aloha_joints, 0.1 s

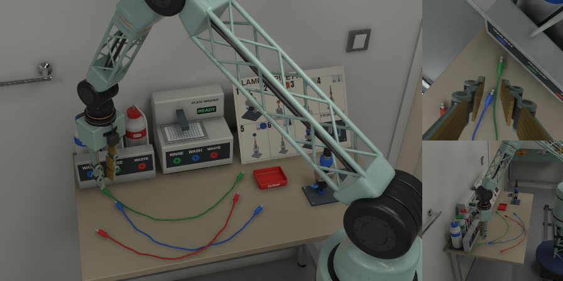R joints 49 51 96 -1 28 7, 591 -649 105, 5 -7 -100, -81 -58 0, 31. Torso joints 233. Camera 565 694 1230, -18 -78 -60, -97 23 0
[0.853, 0.895, 1.670, -0.024, 0.492, 0.120, 0.18, 0.233]

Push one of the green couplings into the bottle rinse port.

[0.871, 0.953, 1.624, -0.012, 0.473, 0.100, 0.17, 0.233]
